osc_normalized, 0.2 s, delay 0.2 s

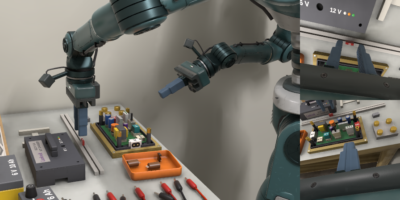R 362 27 99, 63 62 -46, 70 -71 1, 0. L 490 262 54, 1 -1 -100, 69 -72 1, 30. Base. Camera -40 1138 451, 35 -89 -30, -93 -38 3

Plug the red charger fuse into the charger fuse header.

[0.000, 0.000, 0.000, 0.000, 0.000, 0.000, 1.00, 0.001, -0.005, -0.067, 0.000, 0.000, 0.000, 0.45, 0.000, 0.000, 0.000]
